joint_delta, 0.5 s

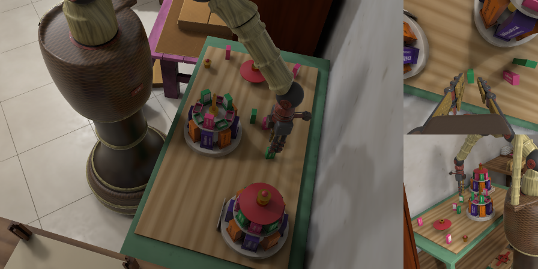R joints -15 54 26 62 0 39 149, 712 179 870, 0 0 -100, -72 70 0, 34. Torso joints 385. Base. Camera 956 -513 1986, -35 42 -84, 76 65 0

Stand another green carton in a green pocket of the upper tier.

R500541500474499486495500 B500500500
